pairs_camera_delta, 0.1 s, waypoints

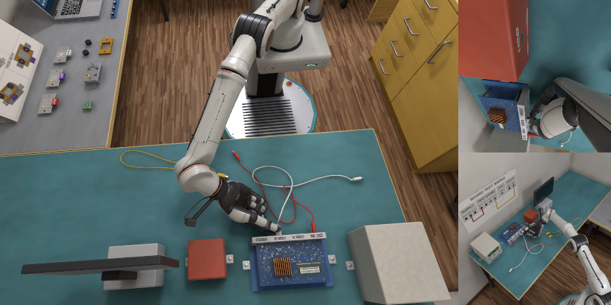R 127 225 765, 88 44 -17, 4 29 96, 0, tips 16 56 176, 23 78 179, 9 64 90, -15 62 79, -31 59 72. Base. Camera 841, -4 -43 -90

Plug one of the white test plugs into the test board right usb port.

position x=+0 y=+0 z=+0 rotation rx=-0.1 ry=+0.0 rz=+0.0 thumb thumb_x=+8 thumb_y=+26 thumb_z=-10 index index_x=+6 index_y=-28 index_z=-13 middle middle_x=+0 middle_y=+0 middle_z=+0 ring ring_x=+0 ring_y=+0 ring_z=+0 little little_x=+1 little_y=+0 little_z=+0 | base forward=+0 left=+1 turn_left=+0.0
